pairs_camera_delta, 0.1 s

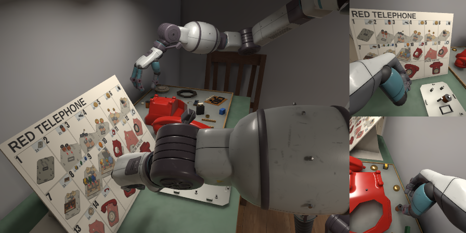R -124 -136 1142, -3 90 43, -88 18 -44, 38, tips 21 29 153, 34 86 155, 9 87 154. L -65 160 610, 17 53 83, 98 2 -22, 0, tips 30 -53 101, 26 -59 153, 8 -54 93. Base. Camera 503, 1 -90 -44

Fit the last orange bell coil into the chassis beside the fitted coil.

R: position x=-2 y=+13 z=+11 rotation rx=+0.5 ry=+0.1 rz=+0.3 grip=+1 thumb thumb_x=+0 thumb_y=+0 thumb_z=+0 index index_x=+0 index_y=+0 index_z=+0 middle middle_x=+0 middle_y=+0 middle_z=+0 | L: position x=-1 y=-1 z=-1 rotation rx=+0.0 ry=+0.0 rz=+0.1 thumb thumb_x=+0 thumb_y=-2 thumb_z=-1 index index_x=-1 index_y=-2 index_z=+0 middle middle_x=+0 middle_y=+0 middle_z=+0 | base forward=+0 left=+0 turn_left=+0.0
